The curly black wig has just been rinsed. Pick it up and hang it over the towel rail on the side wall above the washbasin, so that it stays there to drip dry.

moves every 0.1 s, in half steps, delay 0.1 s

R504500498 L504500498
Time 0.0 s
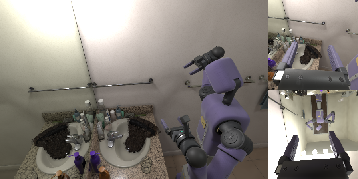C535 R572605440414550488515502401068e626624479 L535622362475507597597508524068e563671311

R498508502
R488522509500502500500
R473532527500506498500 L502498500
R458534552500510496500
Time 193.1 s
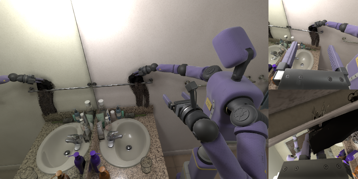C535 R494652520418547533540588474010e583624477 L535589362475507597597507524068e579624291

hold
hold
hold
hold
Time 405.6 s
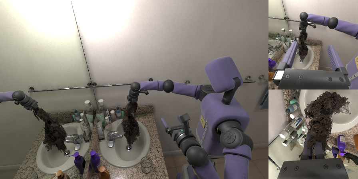C535 R488678456482595526541531414005e553639452 L535620362476507597597507524068e578657292

hold
hold
hold
hold
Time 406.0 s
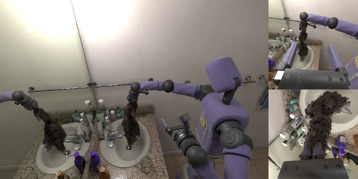C535 R488678456482595526541531414005e553639452 L535620362476507597597507524068e578657292

hold
hold
R508488508506494502500
R513478515512486503500
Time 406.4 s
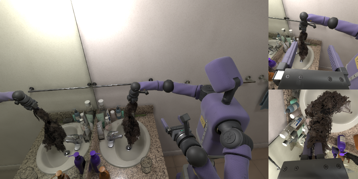C535 R488678456482595526541531414005e553639452 L535620362476507597597507524068e578657292

R515468523516478503500
R517464529520474503500
R515460529524474505500
R513458527524474505500
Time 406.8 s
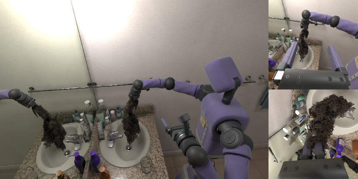C535 R490672461475591534553542426005e556638459 L535620362476507597597507524068e578657292

R511458523522472505500
R509458520522472505500
R509456520522472505500
R509454518522472505500
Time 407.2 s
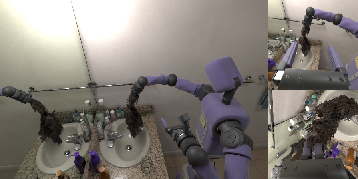C535 R492663466464583543564555447005e561635465 L535620362476507597597507524068e578657292

R509456516524472505500
R507454512524474507500
R506452510522474507500
R508452510522474505500
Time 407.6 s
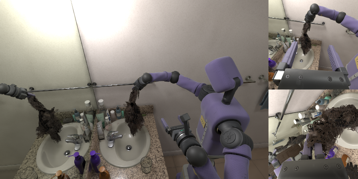C535 R493654470451573548571565472005e566632469 L535620362476507597597507524068e578657292

R509452512524474503500
R509452514526474503500
R507452514528476505500
R507452516528478503500
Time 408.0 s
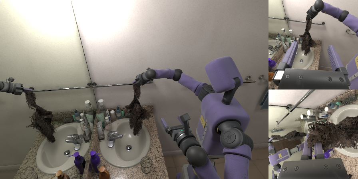C535 R494643473440563549572570499005e571630473 L535620362476507597597507524068e578657292

R509450518530480503500
R509450518530480503500
R507450520530482503500
R507450520532482502500
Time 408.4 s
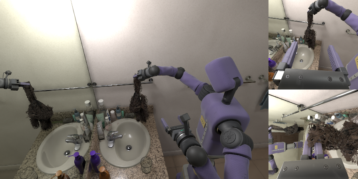C535 R495633477431550551569568526005e575629476 L535620362476507597597507524068e578657292

R507452522534484500500
R507450522534486500500
R505450520534486502500
R505450518534486502500
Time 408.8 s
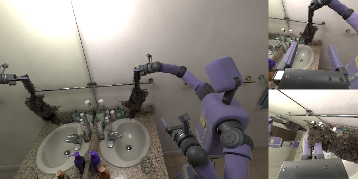C535 R496622482424537553564558550005e579627477 L535620362476507597597507524068e578657292

R507452516532488502500
R507452514532488502500
R506458510528488501500
R506468508520490501500
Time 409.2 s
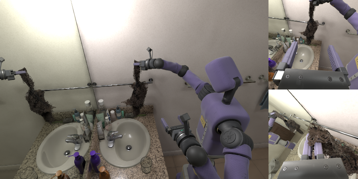C535 R496612486418523553557544569005e582627479 L535620362476507597597507524068e578657292

R504482502512496501500
hold
hold
hold
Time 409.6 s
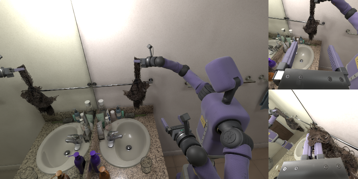C535 R496608487416517552554537576005e583627479 L535620362476507597597507524068e578657292

hold
hold
hold
R504498496
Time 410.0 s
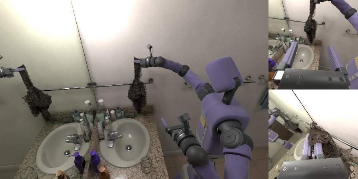C535 R496608487416517552554537576005e583627479 L535620362476507597597507524068e578657292

hold
hold
R504496498
hold
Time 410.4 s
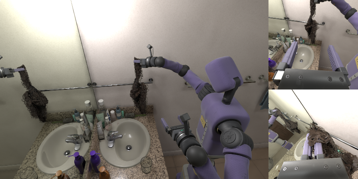C535 R496608487416517552554537576005e583627479 L535620362476507597597507524068e578657292

hold
hold
hold
hold
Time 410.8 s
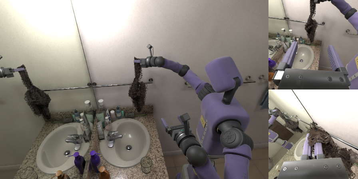C535 R496608487416517552554537576005e583626479 L535620362476507597597507524068e578657292

hold
hold
hold
hold
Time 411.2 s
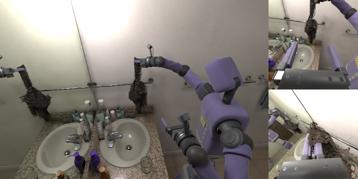C535 R496608487416517552554537576005e583626479 L535620362476507597597507524068e578657292

hold
hold
hold
hold
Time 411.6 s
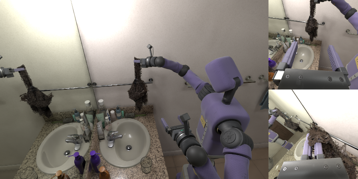C535 R496608487416517552554537576005e583626479 L535620362476507597597507524068e578657292

hold
hold
hold
hold
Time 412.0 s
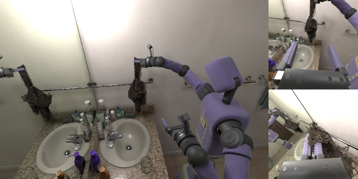C535 R496608487416517552554537576005e583627479 L535620362476507597597507524068e578657292

hold
hold
hold
hold
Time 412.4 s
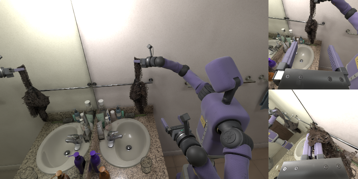C535 R496608487416517552554537576005e583626479 L535620362476507597597507524068e578657292

hold
hold
hold
hold
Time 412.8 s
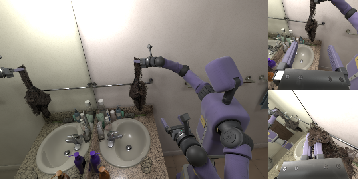C535 R496608487416517552554537576005e583627479 L535620362476507597597507524068e578657292

hold
hold
hold
hold
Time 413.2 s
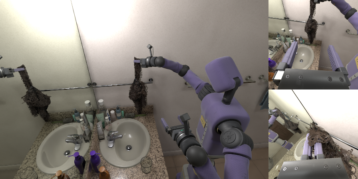C535 R496608487416517552554537576005e583627479 L535620362476507597597507524068e578657292

hold
hold
hold
hold
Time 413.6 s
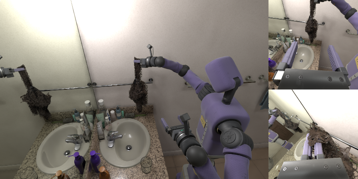C535 R496608487416517552554537576005e583626479 L535620362476507597597507524068e578657292

hold
hold
hold
hold
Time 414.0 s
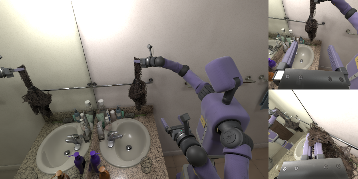C535 R496608487416517552554537576005e583627479 L535620362476507597597507524068e578657292

hold
hold
hold
hold
